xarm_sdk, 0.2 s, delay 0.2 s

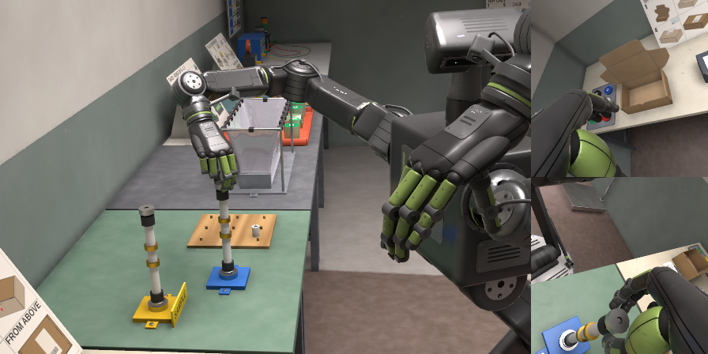R 408 -325 245, -2 -1 -100, -24 97 0, 31, tips 15 23 124, 24 67 126, 7 70 126, -10 40 66, -21 39 60. L 327 461 457, 0 0 -100, -100 0 0, 96, tips 15 12 123, 21 -106 124, 4 -106 125, -13 -107 122, -28 -104 102. Base. Camera 657 1010 757, -24 -91 -35, -96 27 -5
right.set_servo_cartesian([408.3, -325.4, 244.5, -179.8, -1.1, -166.2])
right.set_gripper_position(272)
right.move_thumb(15.1, 22.8, 124.2)
right.move_index(24.2, 67.0, 125.7)
right.move_middle(6.6, 70.1, 125.5)
right.move_ring(-9.7, 40.3, 66.4)
right.move_little(-21.2, 38.9, 59.5)
left.set_servo_cartesian([327.0, 461.0, 456.9, 180.0, -0.1, -90.0])
left.set_gripper_position(850)
left.move_thumb(15.0, 12.0, 123.1)
left.move_index(21.1, -105.7, 124.2)
left.move_middle(4.0, -106.2, 125.3)
left.move_ring(-12.6, -106.9, 121.5)
left.move_little(-28.2, -104.4, 102.2)
base.move(0.0, 0.0, 0.0)

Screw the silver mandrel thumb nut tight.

right.set_servo_cartesian([408.2, -324.7, 244.3, -179.9, -0.6, -215.5])
right.set_gripper_position(77)
right.move_thumb(16.6, 45.9, 118.3)
right.move_index(22.8, 57.2, 122.2)
right.move_middle(5.5, 56.3, 121.5)
right.move_ring(-9.7, 40.3, 61.2)
right.move_little(-20.2, 38.9, 56.5)
left.set_servo_cartesian([326.3, 461.4, 456.9, 179.9, 0.0, -90.0])
